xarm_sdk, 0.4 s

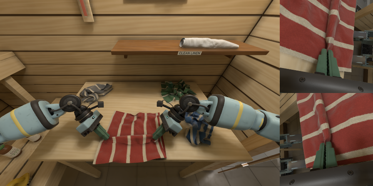R 402 -73 828, -33 60 -73, 91 0 -42, 2. L 403 158 822, -34 -59 -73, -91 1 42, 2. Base. Head 0 42. Camera 215 0 1263, 74 0 -67, 0 -100 0
right.set_servo_cartesian([402.1, -72.8, 828.3, -150.3, -32.9, 72.6])
right.set_gripper_position(16)
left.set_servo_cartesian([402.8, 157.8, 822.1, 150.1, -32.5, -73.4])
left.set_gripper_position(15)
base.move(0.0, 0.0, 0.0)
head.move(-0.1, 42.0)

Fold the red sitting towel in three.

right.set_servo_cartesian([401.6, -73.0, 827.0, -150.3, -32.7, 72.7])
right.set_gripper_position(8)
left.set_servo_cartesian([402.5, 157.6, 817.8, 150.1, -32.5, -73.4])
left.set_gripper_position(10)
base.move(0.2, -0.1, 0.0)
head.move(-0.2, 41.9)
